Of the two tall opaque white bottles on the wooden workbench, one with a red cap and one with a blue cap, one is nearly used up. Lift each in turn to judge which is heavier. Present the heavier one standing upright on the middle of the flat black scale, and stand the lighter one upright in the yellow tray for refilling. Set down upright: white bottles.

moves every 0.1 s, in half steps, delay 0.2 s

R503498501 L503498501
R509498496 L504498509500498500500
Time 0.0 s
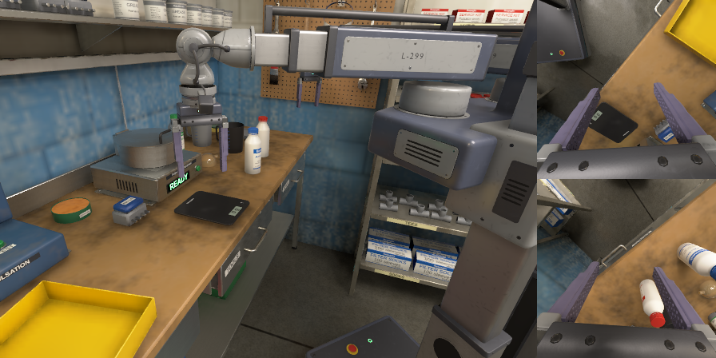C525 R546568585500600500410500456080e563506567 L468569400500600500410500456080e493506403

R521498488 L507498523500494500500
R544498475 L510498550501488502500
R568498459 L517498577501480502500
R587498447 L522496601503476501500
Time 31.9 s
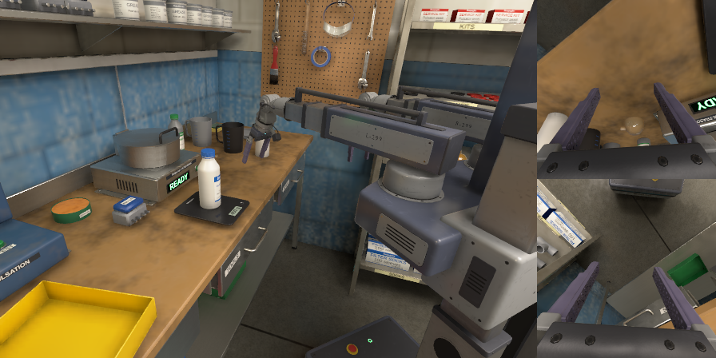C525 R600615551500600500410500457080e614553530 L490612534477594524428500431080e520553500

L526500608499516496500
L527500610499516498500
L524500608500516500500
L525498610500516500500
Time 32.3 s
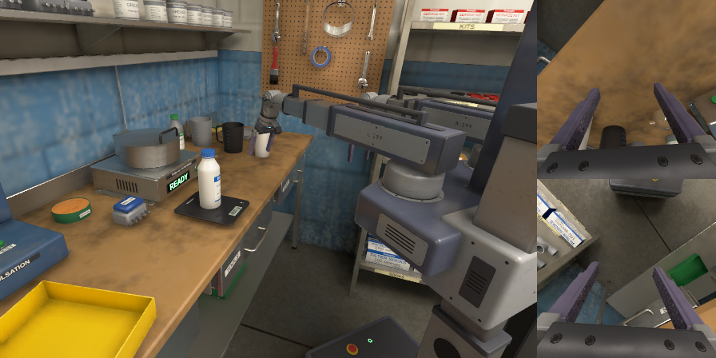C525 R600615551500600500410500457080e614553530 L495612557482595525420500440080e521553520

L525498610500516500500
L525498610500514500500
L524498607500514500500
L523498598502514499500
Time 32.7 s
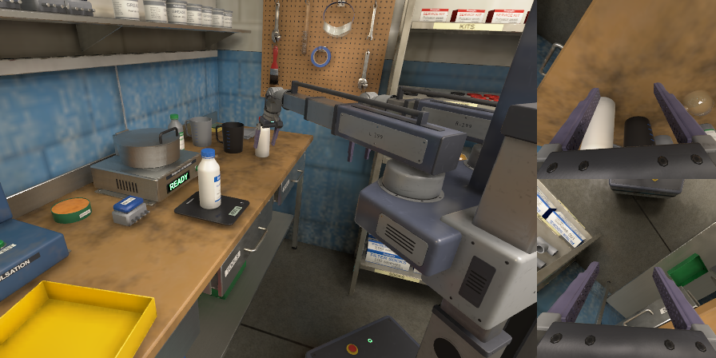C525 R600615551500600500410500456080e614553530 L500613579485595526414500450080e522553541

L519498578502510499500
L514498554502506499500
L508498527500504500500
L504498509
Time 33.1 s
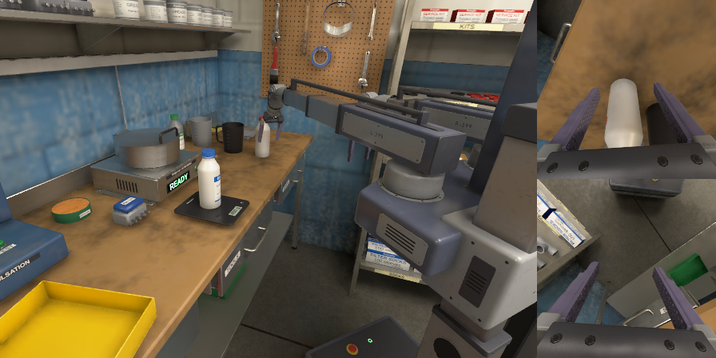C525 R600615551500600500410500456080e614553530 L504613597487595527410500457080e523553559

hold
hold
hold
L500498500
hold
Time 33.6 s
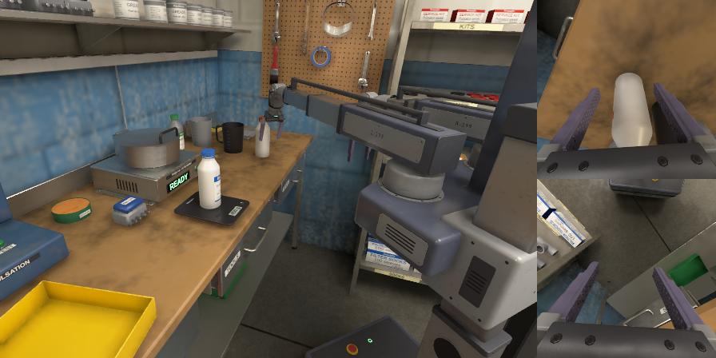C525 R600615551500600500410500457080e614553530 L505613603488595527409500459080e524553563

L499498498
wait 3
L497498510
L492498523
L483498541
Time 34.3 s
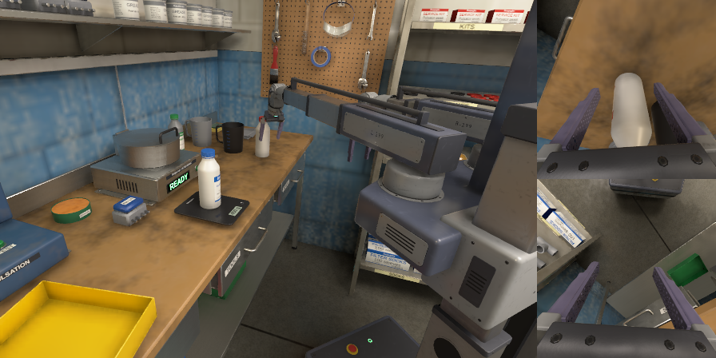C525 R600615551500600500410500456080e614553530 L505613603488595527409500459080e523553563

L476498554
L471498563
L472498562
L478498549
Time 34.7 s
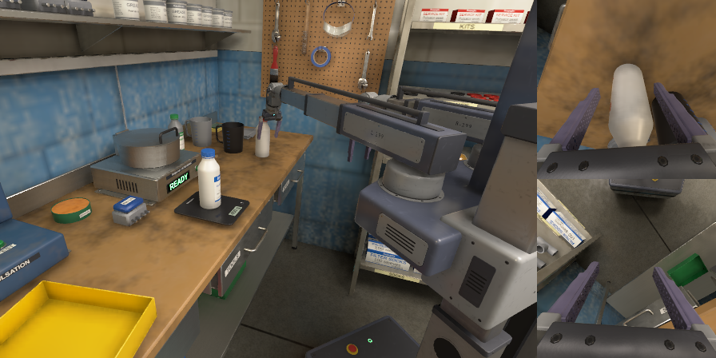C525 R600615551500600500410500456080e614553530 L502613610488595527409500459080e520553570

L486496531
L492496514
hold
L502496499502500499484
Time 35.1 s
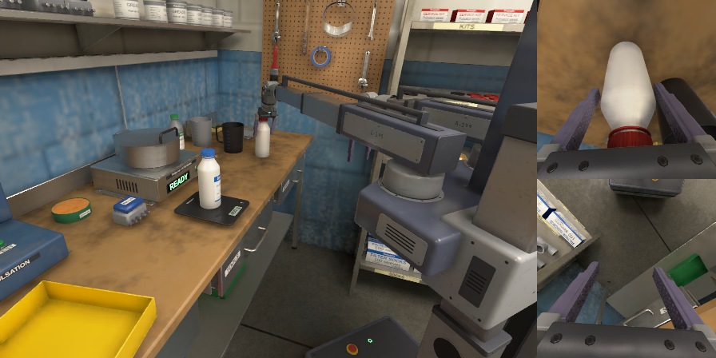C525 R600615551500600500410500456080e614553530 L497613620488595527409500459080e515553580

L502498499
hold
hold
hold
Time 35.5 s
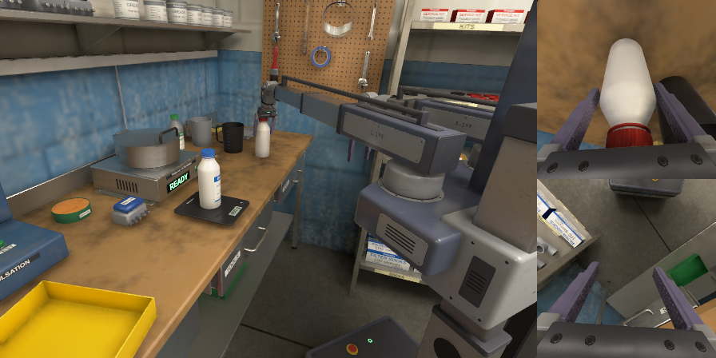C525 R600615551500600500410500456080e614553530 L497613621488595528409501459078e515553581

hold
hold
L501498497501500502490
hold
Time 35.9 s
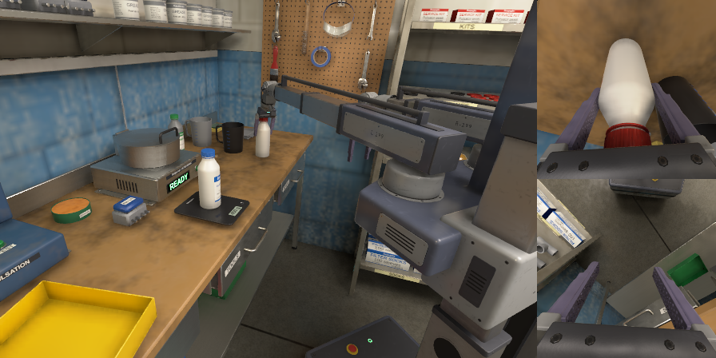C525 R600615551500600500410500456080e614553530 L497613621488595528409501459071e515553581

hold
L500498500
hold
hold
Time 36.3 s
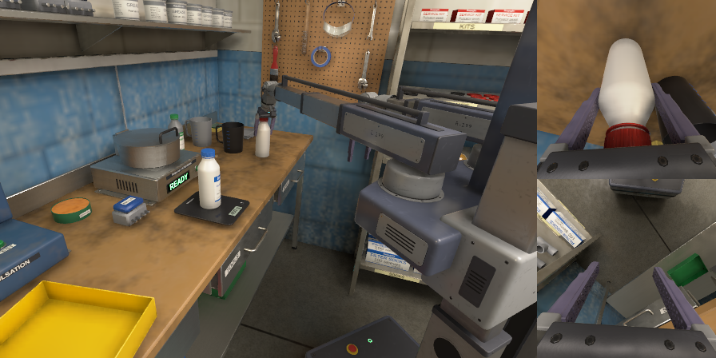C525 R600615551500600500410500456080e614553530 L497612621488595528409500459071e515553580

hold
R500494500 L502494499
R500482500e500484500 L502482499e500484500
R499464498e500468500 L502464499e500468500
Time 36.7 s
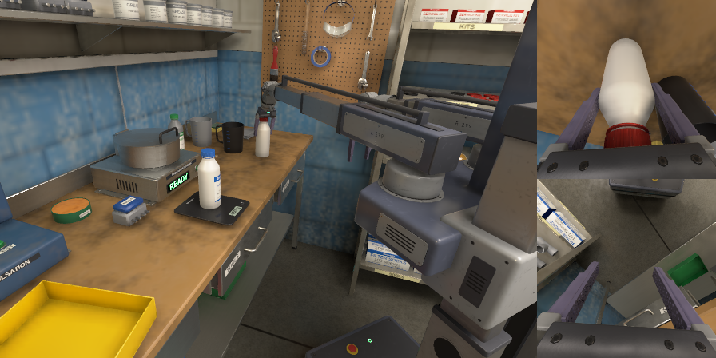C525 R600615551500600500410500456080e614553530 L497613621488595528409500459071e515553581

R501446497e500456500 L499446498e501456497
R501436497e500450500 L499436498e502450493
R502436499e500452500 L501436497e502452493
R502438499e500452500 L502438499e501452497
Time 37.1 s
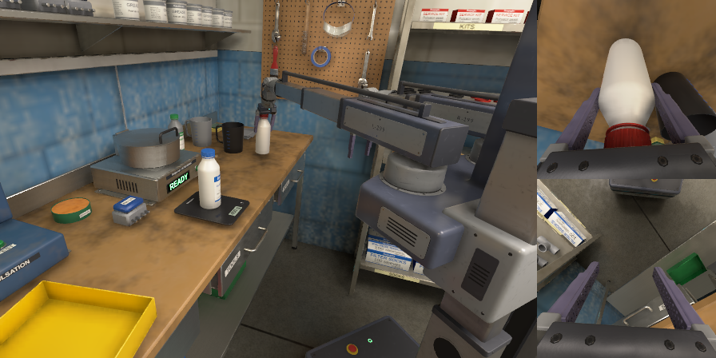C525 R600610551500600500410500456080e614547530 L497607621488595528409500459071e515547580

R502442499e500452500 L502444499e499452503
R499454498e500456500 L502456499e497456508
R499474498
hold
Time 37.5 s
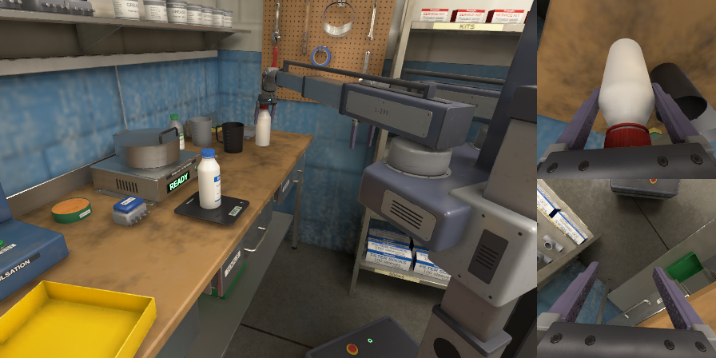C525 R600600551500600500410500456080e614537530 L497597621487595529409500459071e516537580

hold
hold
hold
L499496475500498500500
